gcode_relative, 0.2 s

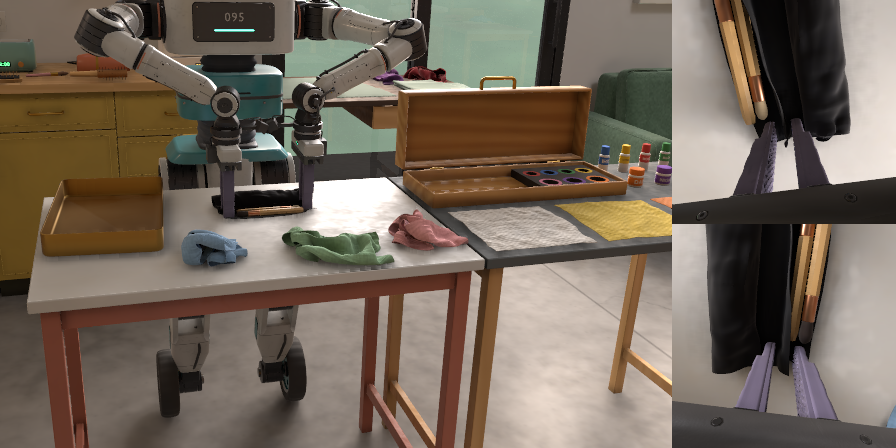R 404 -61 14, -5 1 -100, 100 2 -5, 22. L 383 132 14, -5 1 -100, -100 -1 5, 19. Base. Camera 2111 -300 618, -90 27 -35, 27 96 3

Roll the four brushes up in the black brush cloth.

T1 G91 G1 X0.0 Y0.0 Z0.0 A0.0 B0.0 C0.0 S22.4
T2 G91 G1 X0.0 Y0.0 Z0.0 A0.0 B0.0 C0.0 S21.9
